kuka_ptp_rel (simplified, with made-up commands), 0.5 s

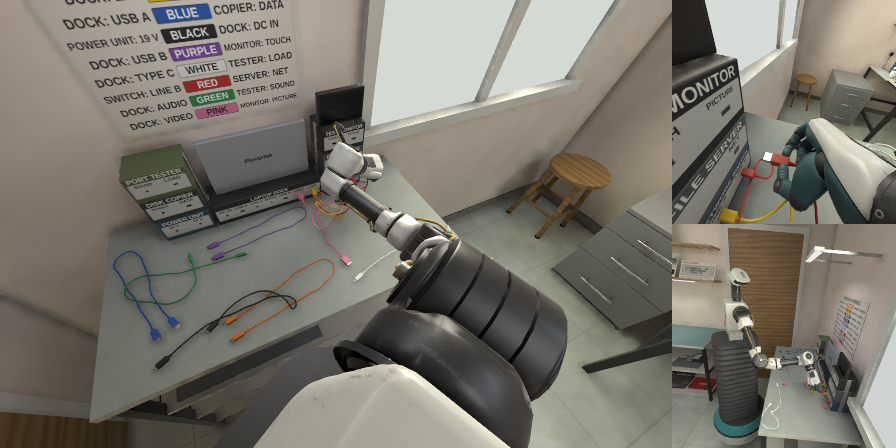R joints 9 43 81 -6 -86 124, 410 -653 924, 40 -28 -87, -50 -87 4, 4, tips 16 33 107, 18 59 109, 6 45 62, -10 43 56, -22 42 51. Torso joints 396. Base. Head -50 50. Camera 45 -65 1493, 40 -49 -78, -77 -64 1

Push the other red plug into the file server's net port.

PTP_REL {A1 7.06, A2 -2.52, A3 -9.87, A4 -2.57, A5 7.15, A6 -5.48}
GRIP(0.0)
